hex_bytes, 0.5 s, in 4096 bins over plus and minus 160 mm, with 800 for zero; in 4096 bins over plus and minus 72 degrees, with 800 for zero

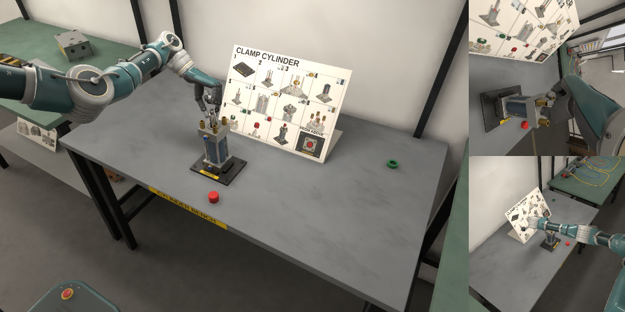R -102 577 827, 5 87 -49, 99 0 11, 1, tips 16 35 124, 16 58 126, 7 44 66, -10 41 58, -21 40 53. Base. Camera 771, -4 67 74, 100 6 0

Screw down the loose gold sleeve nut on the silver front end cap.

80380380774E7FD6E3FAE7F27688257DE8BB8338018028188107F18117FB7F1803800800800
